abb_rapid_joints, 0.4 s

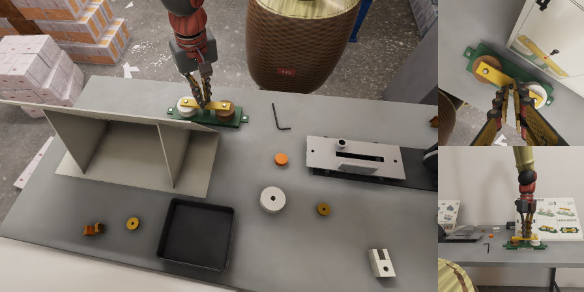R joints 24 10 36 102 0 32 115, 471 -200 74, -1 0 -100, 65 -76 -1, 8. Torso joints 243. Camera 865 0 567, -46 -20 -87, -29 96 -7
MoveAbsJ [24.5,9.6,35.9,102.3,-0.2,32.4,115.1], vmax, fine, tool0;
g_MoveTo 7.8;
Set_torso [242.7];

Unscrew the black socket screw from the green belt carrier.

MoveAbsJ [24.6,10.1,35.7,101.5,0.2,32.9,60.0], vmax, fine, tool0;
g_MoveTo 0.0;
